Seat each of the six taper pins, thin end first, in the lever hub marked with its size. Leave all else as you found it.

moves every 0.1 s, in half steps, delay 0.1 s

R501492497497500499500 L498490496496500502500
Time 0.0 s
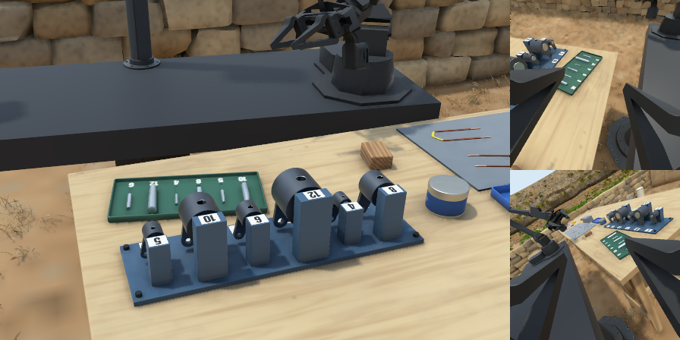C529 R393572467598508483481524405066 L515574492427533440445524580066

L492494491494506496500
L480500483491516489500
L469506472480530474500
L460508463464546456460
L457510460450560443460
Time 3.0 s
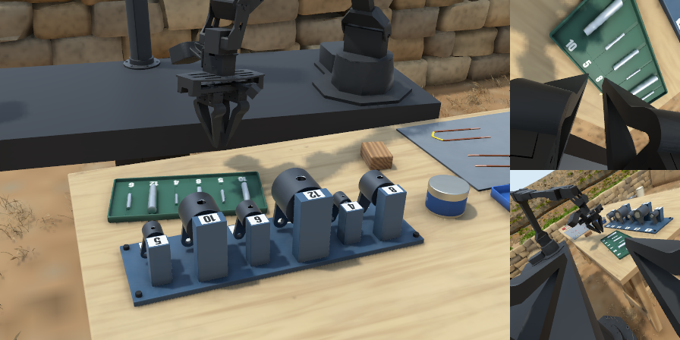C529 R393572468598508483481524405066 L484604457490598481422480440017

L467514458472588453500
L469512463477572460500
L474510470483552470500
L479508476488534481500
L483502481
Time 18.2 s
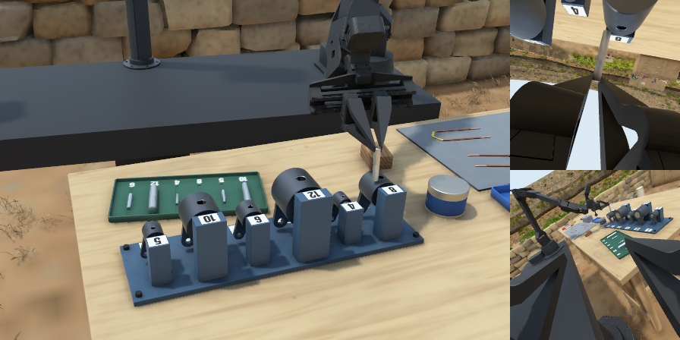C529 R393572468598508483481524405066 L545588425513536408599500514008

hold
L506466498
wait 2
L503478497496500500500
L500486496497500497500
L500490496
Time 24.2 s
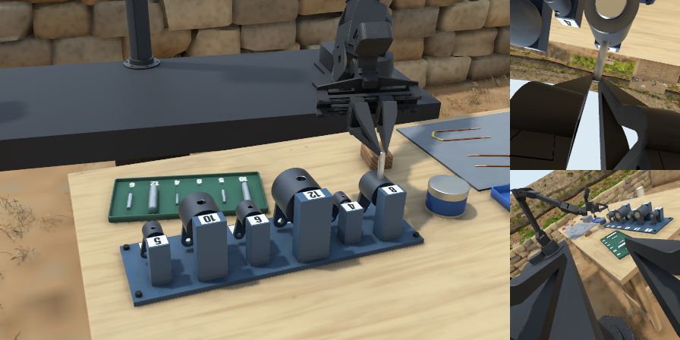C529 R393572468598508483481524405066 L548592428512537408599502514008

L504514490
L502510490499498503500
L503510492499500503500
L502516499503500501500
L502526506504500500500
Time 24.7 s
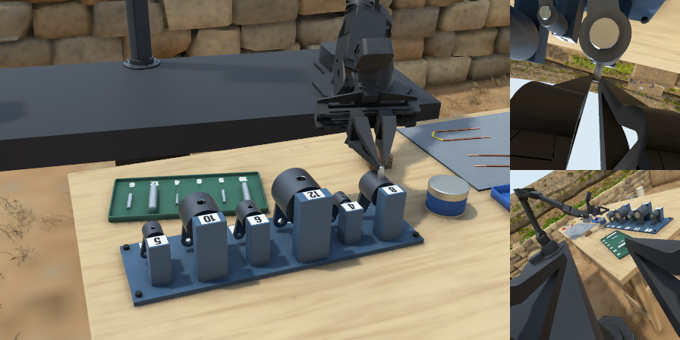C529 R393572468598508483481524405066 L548597427513538408599503515008

L504536514509500501500
L503544518512498502500
L502544521513498501500
hold
hold
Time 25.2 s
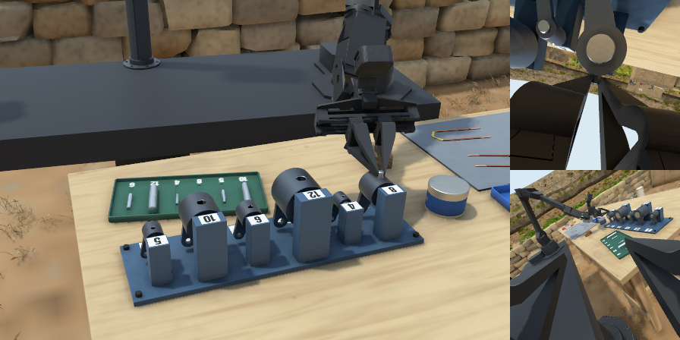C529 R393572468598508483481524405066 L548599428513539409599503515008

L503532516511500500500
L500504506503500501500
L500476496494500500500
L501462491489500500500
L500452489487500501500
hold
hold
L499452487
hold
hold
L499452487487500501510
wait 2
L500456489
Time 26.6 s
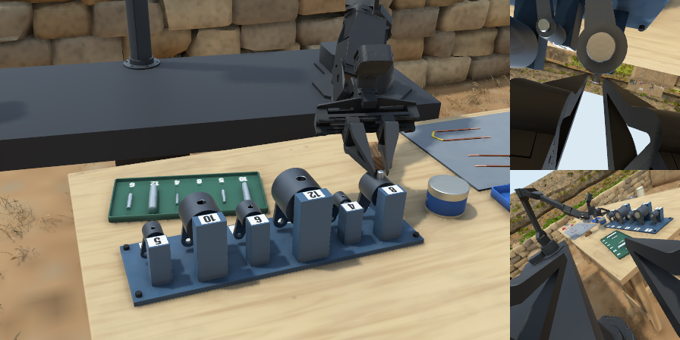C529 R393572468598508483481524405066 L548599428513538409599503515018

hold
L500456489
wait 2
L498454501490500502500
L494450511
L480444524490500498500
L460446530491498493500
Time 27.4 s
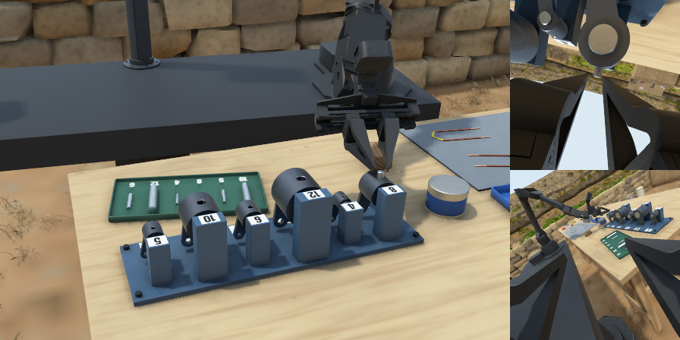C529 R393572468598508483481524405066 L548597428513537408599503515018

L434456524496488484500
L414472517501474476500
L407484511513460475500
L406502509529450481500
L412512513544442490500
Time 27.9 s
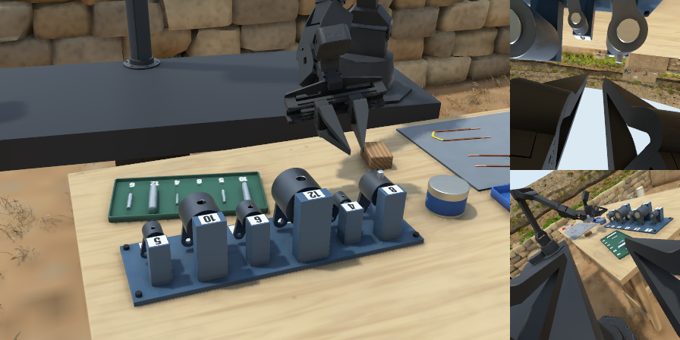C529 R393572468598508483481524405066 L535594433531537412595485527018

L419518513561442507500
L417524514578446526500
L414526512590460544500
L411526511593476561500
L413524509591494570500
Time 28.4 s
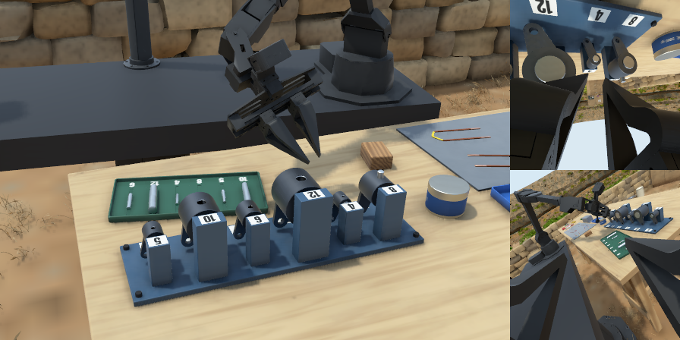C529 R393572468598508483481524405066 L519601436550574455584469544018

L418520502585508577500
L426516499573520580500
L431512497561526578500
L442508496546526567500
L452504494532522554500
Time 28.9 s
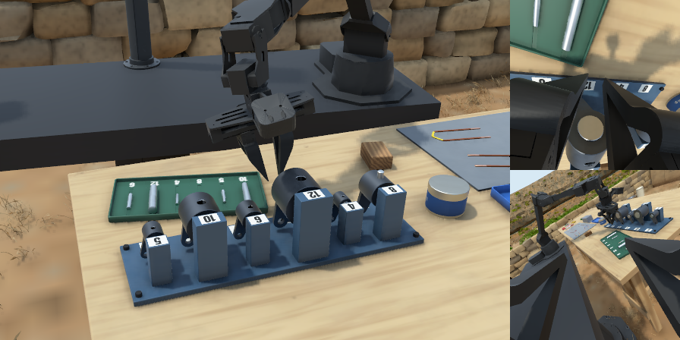C529 R393572468598508483481524405066 L505609438505600505597494523018

L463504494517516536500
L473504492509510522500
hold
L490490491499502507500
hold
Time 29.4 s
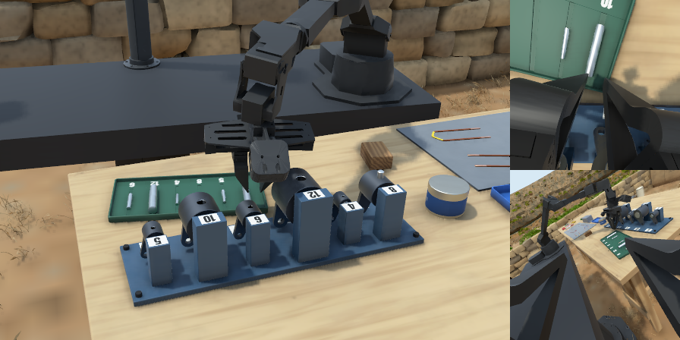C529 R393572468598508483481524405066 L499613439487597520598510514018

L498480490
hold
hold
L495480489493500509500
L493484488490500513500
L491500493492500512500
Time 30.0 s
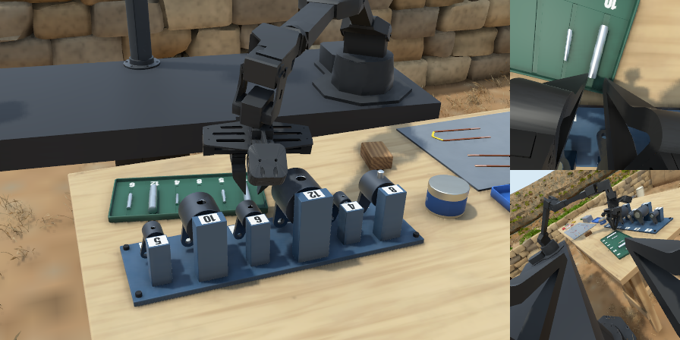C529 R393572468598508483481524405066 L498615439484597520598513514018

L490510496494500507500
L490502496495500504500
L491496495
hold
hold
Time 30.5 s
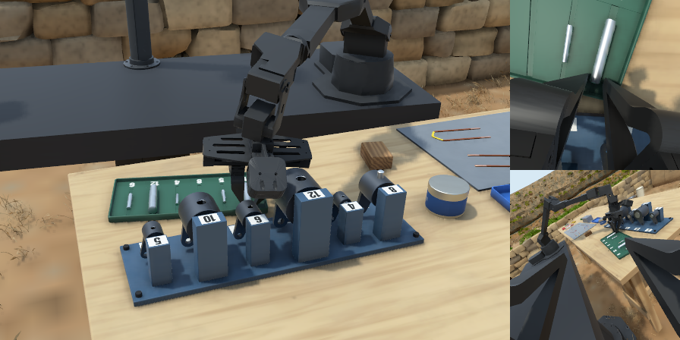C529 R393572468598508483481524405066 L498618438482597519598515514018

hold
L493492499499502503482
hold
hold
hold
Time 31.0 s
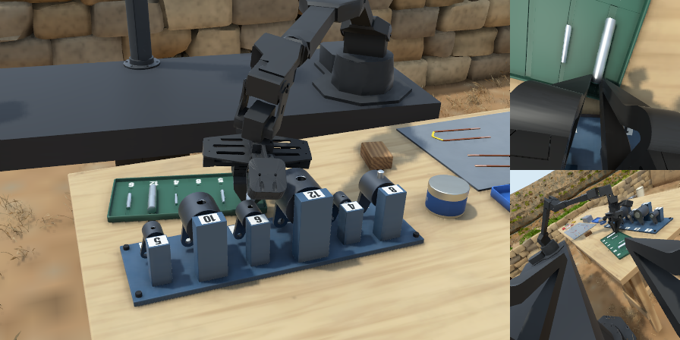C529 R393572468598508483481524405066 L497618439482596519598516514010

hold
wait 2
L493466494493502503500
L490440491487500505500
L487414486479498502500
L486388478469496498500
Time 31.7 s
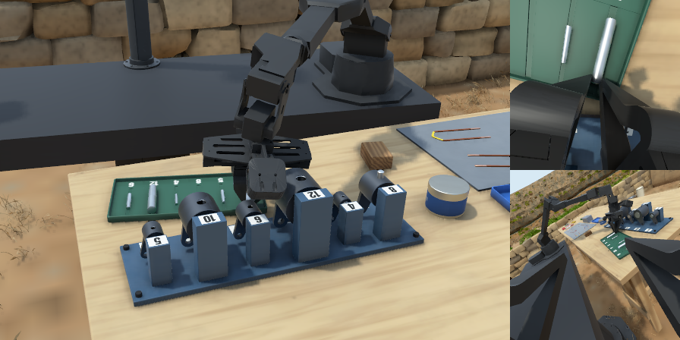C529 R393572468598508483481524405066 L497617438482597518598516514010

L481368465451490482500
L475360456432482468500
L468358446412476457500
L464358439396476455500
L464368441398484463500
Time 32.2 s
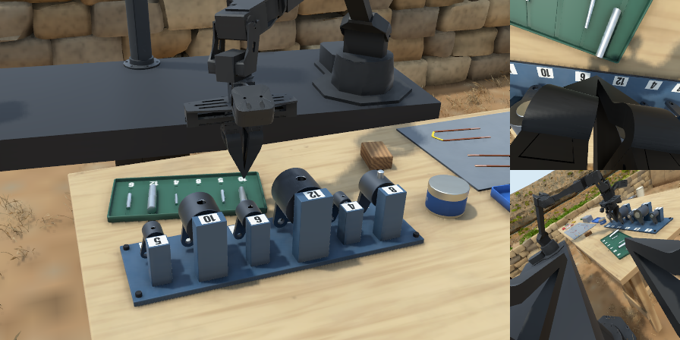C529 R393572468598508483481524405066 L494599430506597476597500526000

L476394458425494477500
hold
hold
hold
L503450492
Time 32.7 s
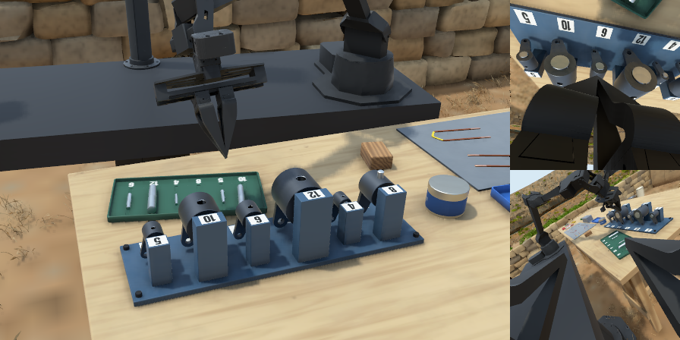C529 R393572468598508483481524405066 L491592425518585450596496528000

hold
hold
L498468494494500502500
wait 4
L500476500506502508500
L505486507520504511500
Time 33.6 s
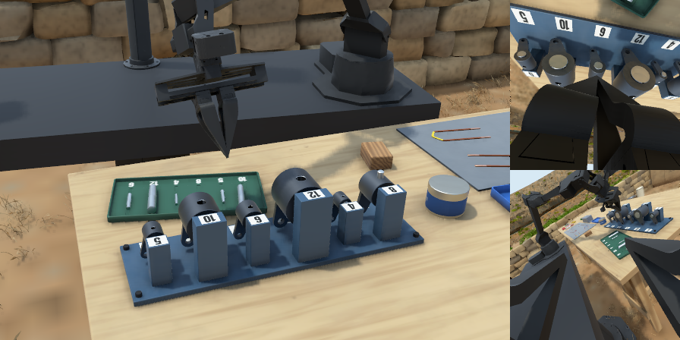C529 R393572468598508483481524405066 L491592426518585451596495528000

L511504517543510519500
L519522525563514526519
L521534528570520533500
L518540527568522537500
L511538521553520534500
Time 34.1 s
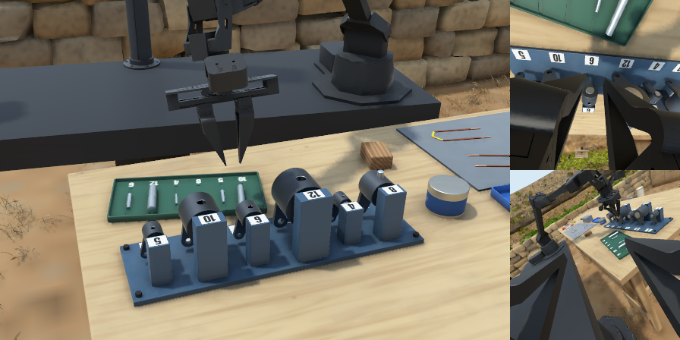C529 R393572468598508483481524405066 L494600432503599485599499516019

L503534516538516529500
L495524509523510518500
L493514503512506512500
L494500496
hold
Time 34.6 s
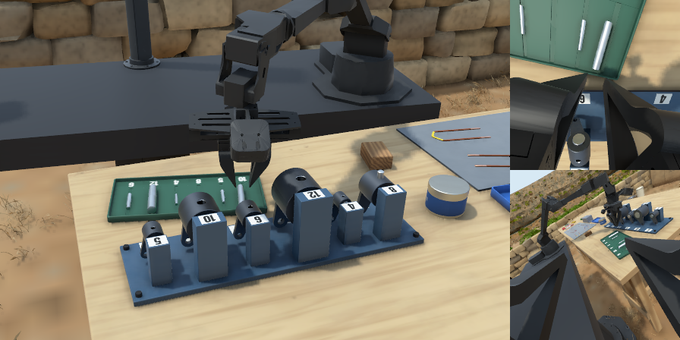C529 R393572468598508483481524405066 L495610436490599511599509509019

hold
L500478489
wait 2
L498492490497500499500
L498506490
L502522490498500496500
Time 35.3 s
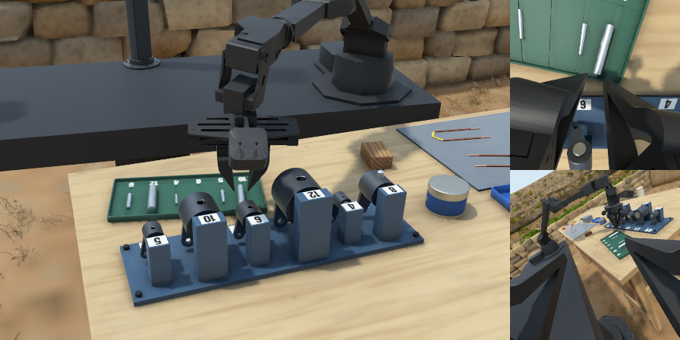C529 R393572468598508483481524405066 L495611436490599512599509508019

L505528491497498499500
L503522492
L504516494
L504506494
hold
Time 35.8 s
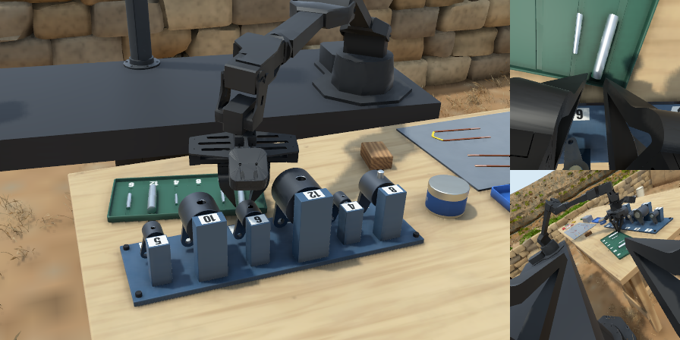C529 R393572468598508483481524405066 L495617435491599512599508509019

hold
L497478493495500504500
L490466491492500506500
L490476496495502504500
L491492499497502503500
L493496503499502503500
L493498503
hold
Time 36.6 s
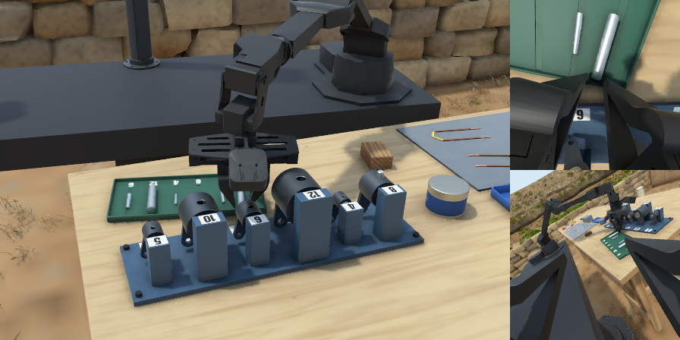C529 R393572468598508483481524405066 L495617435490599512599509509019

hold
L493498503501502502481
hold
hold
L493504505
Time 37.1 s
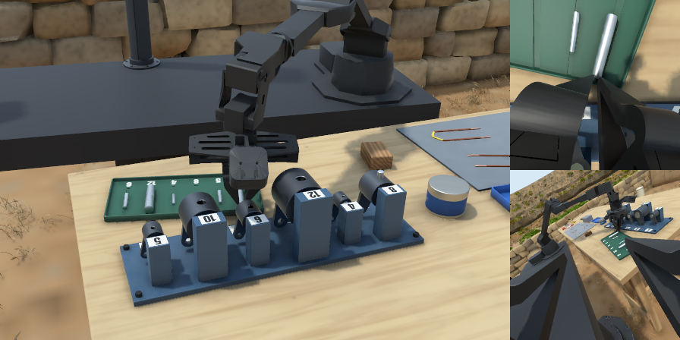C529 R393572468598508483481524405066 L495616435489599511599510509000

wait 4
L492478501496500502500
L490456496494500502519
L490460496
L486466493496504500500
L486474493
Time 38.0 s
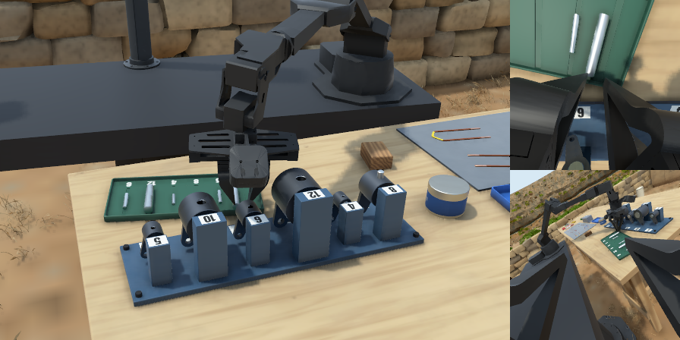C529 R393572468598508483481524405066 L495615435490599512599509509019

L487482495497504499500
hold
hold
L491478495494502502500
hold
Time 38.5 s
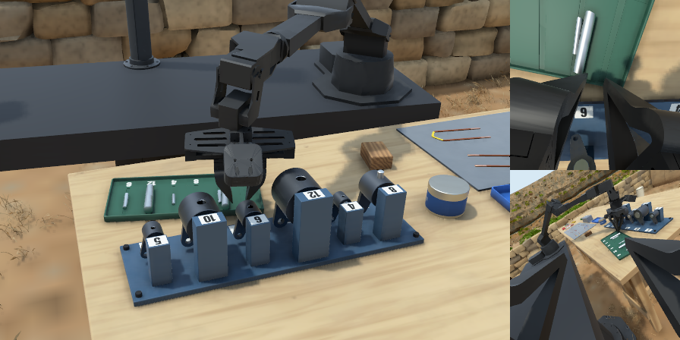C529 R393572468598508483481524405066 L494615435491599513599508508019

hold
hold
L487472499
L478464500496502506500
L468452502496502510500
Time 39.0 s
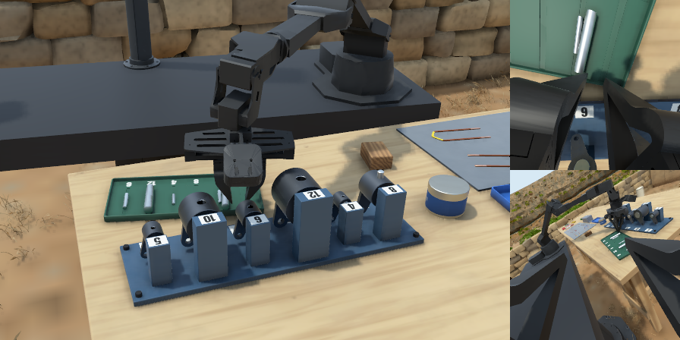C529 R393572468598508483481524405066 L494615436491599513599508507019

L459446500493504518500
L460462497
L466474492492500512500
L476476495494500507500
hold
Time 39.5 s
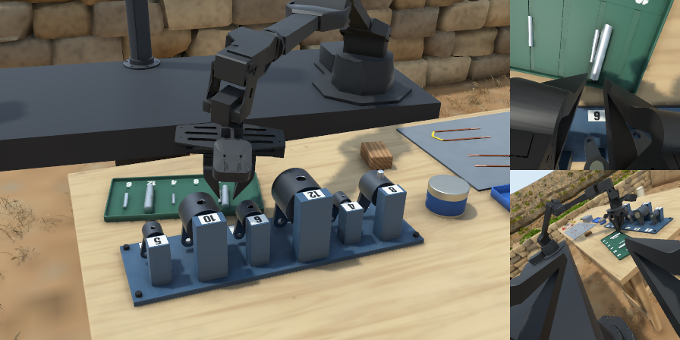C529 R393572468598508483481524405066 L489614436485598513599514507019

hold
hold
L491478493
hold
hold
L498490494497500503500
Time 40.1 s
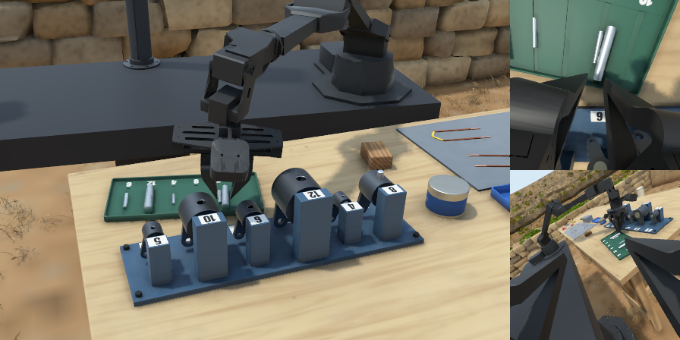C529 R393572468598508483481524405066 L488614436485598513599514507019

L502502495
L505510496499500503500
L507512495
L506504493
L504502494
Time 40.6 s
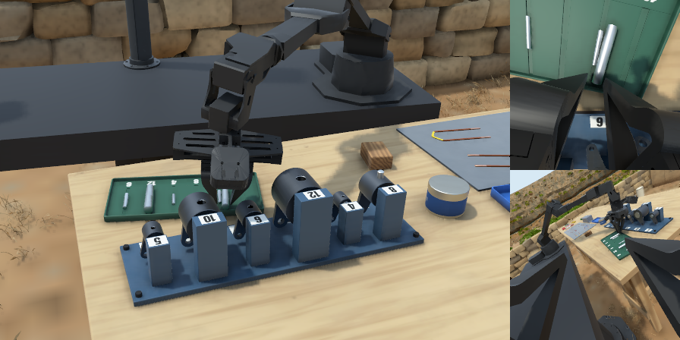C529 R393572468598508483481524405066 L488617436485598514599515506019

hold
L502492495
hold
hold
L502488495496500502481
hold
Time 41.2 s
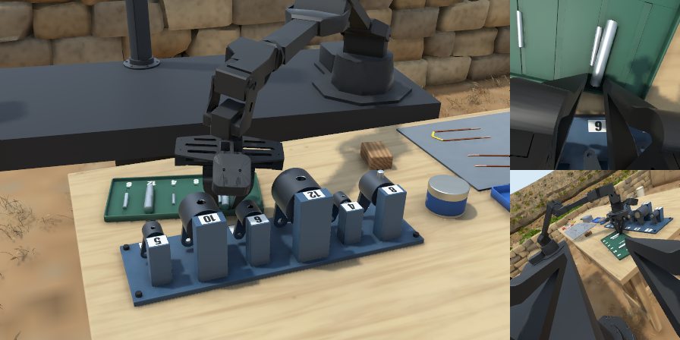C529 R393572468598508483481524405066 L489619436485598514599515507010

hold
hold
hold
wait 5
L500462494493500503500
L499436492489500505500
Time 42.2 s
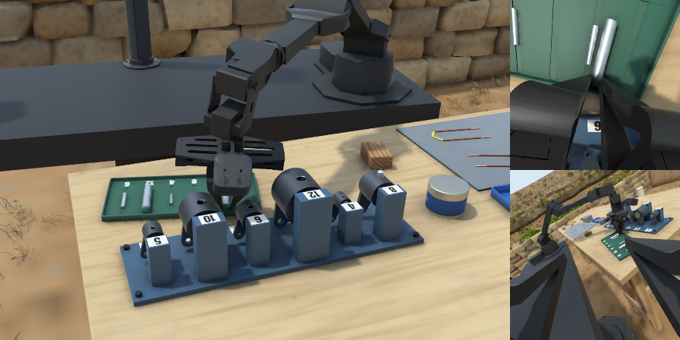C529 R393572468598508483481524405066 L489619436484598514599515507010

L495410489482498503500
L491384480471494499500
L486364467453484485500
L481358460436476471500
L476358454417468459500
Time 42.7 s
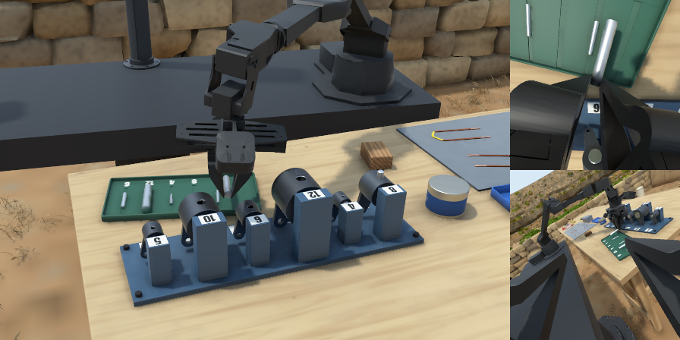C529 R393572468598508483481524405066 L490609433490600501599510512010

L476356449403464454500
L478356442391466457500
L482354436382474463500
L485358433381486470500
L487368434385498475500
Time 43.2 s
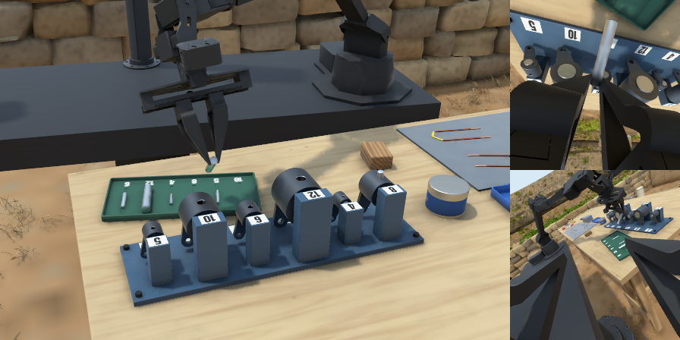C529 R393572468598508483481524405066 L486591423527578444593495537010

L491398439405508480500
L494428446428514483500
L497444456452512490500
L497458467470508495500
L499470477482504499500
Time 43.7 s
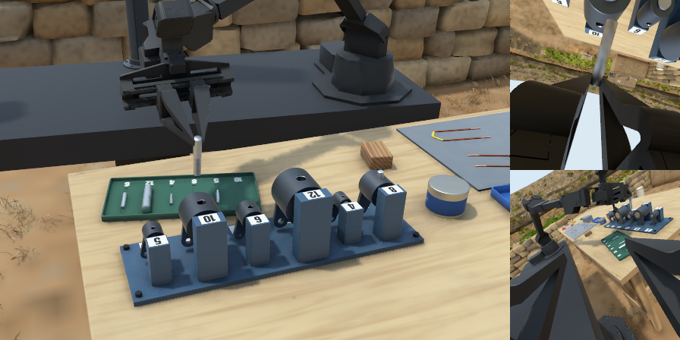C529 R393572468598508483481524405066 L484581413531536412594502535010

hold
hold
hold
hold
L506472484490498502500
L510472476486498502500
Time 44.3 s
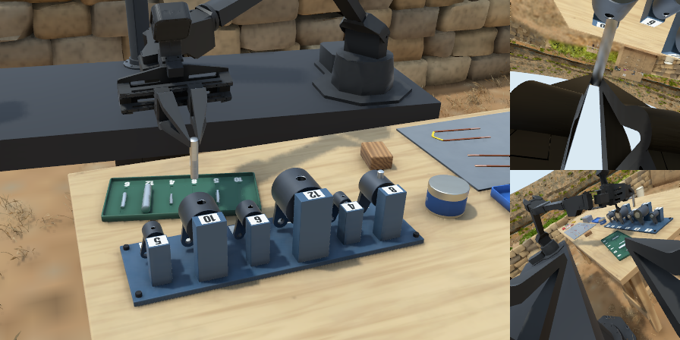C529 R393572468598508483481524405066 L484581411531533411594502533010

L513474469480498500500
L516474465478498499500
L516476465478498499500
L513478469480498500500
L510478476485500500500
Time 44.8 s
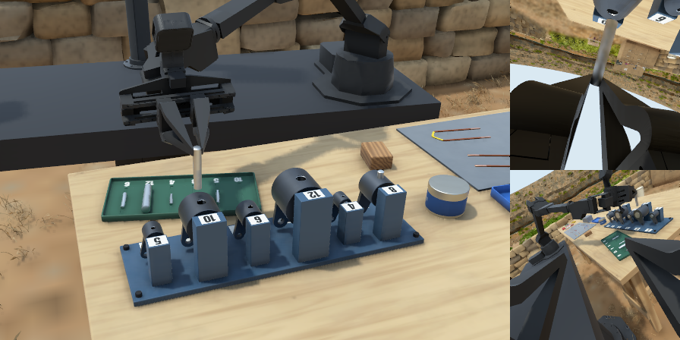C529 R393572468598508483481524405066 L486583407533524409594503534010

L506476482
L503472486489500500500
hold
hold
hold
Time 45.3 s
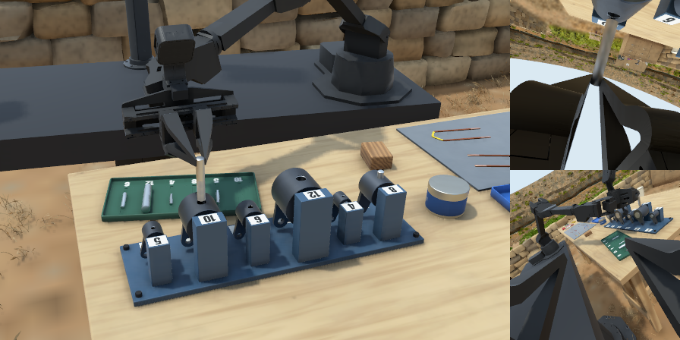C529 R393572468598508483481524405066 L487585405533521408594502534010

L503470497493498505500
L501474497
L501478497495498504500
L499480498
L499482498498500501500
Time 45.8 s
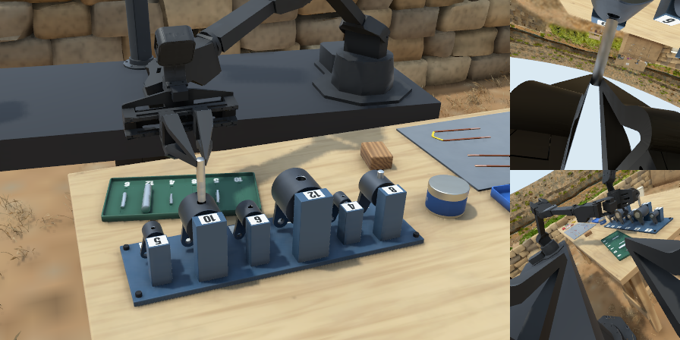C529 R393572468598508483481524405066 L487585405533521408594502534010

L498480496497500499500
L498480496
L498482496495500504500
L499482498495500504500
L499484498496500502500
hold
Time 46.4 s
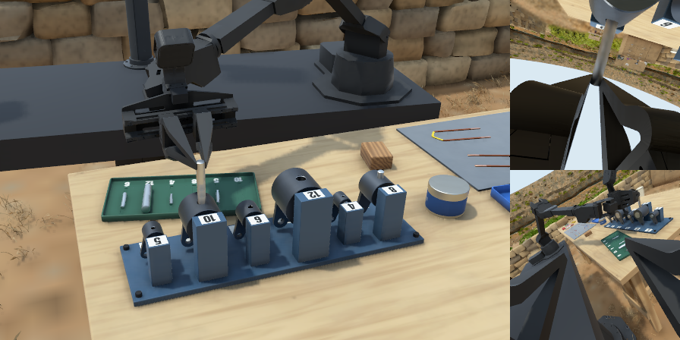C529 R393572468598508483481524405066 L487586405533521408594502534010

hold
hold
hold
L498490501496500500500
L498498501494498500500
L499506498495498504500
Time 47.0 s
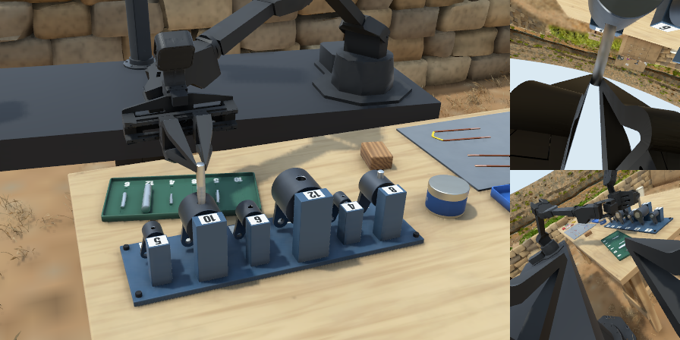C529 R393572468598508483481524405066 L487587405534521408594502535010

L500506496498498505500
L500504494502500506500
L500506494503500507500
L501506493503500507500
L500508494501498508500
